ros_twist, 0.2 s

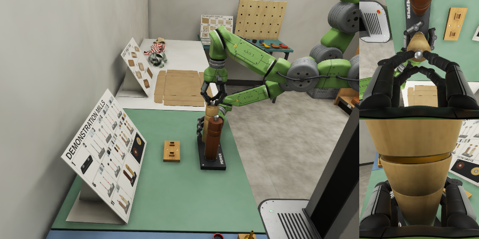R 631 -17 900, 48 87 -11, 88 -48 0, 24, tips 18 -20 146, 18 20 147, -18 20 147, -18 -20 147. L 609 -77 1024, 0 -1 -100, 100 -1 0, 14, tips 19 14 146, 18 -16 146, -18 -6 143, -18 6 143. Base. Camera 787 821 1480, -4 -85 -52, -100 2 5

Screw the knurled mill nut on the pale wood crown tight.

right_twist: {linear: {x: 0.000, y: 0.000, z: 0.000}, angular: {x: 0.00, y: 0.00, z: 0.00}}
right_gripper: {position: 0.024}
right_thumb: {thumb_x: 0.000, thumb_y: 0.000, thumb_z: 0.000}
right_index: {index_x: 0.000, index_y: 0.000, index_z: 0.000}
right_middle: {middle_x: 0.000, middle_y: 0.000, middle_z: 0.000}
right_ring: {ring_x: 0.000, ring_y: 0.000, ring_z: 0.000}
left_twist: {linear: {x: -0.035, y: 0.016, z: -0.003}, angular: {x: 0.04, y: -0.01, z: -2.20}}
left_gripper: {position: 0.000}
left_thumb: {thumb_x: 0.000, thumb_y: 0.000, thumb_z: 0.000}
left_index: {index_x: 0.000, index_y: 0.000, index_z: 0.000}
left_middle: {middle_x: 0.000, middle_y: 0.000, middle_z: 0.000}
left_ring: {ring_x: 0.000, ring_y: 0.000, ring_z: 0.000}
cmd_vel: {linear: {x: 0.000, y: 0.000}, angular: {z: 0.00}}
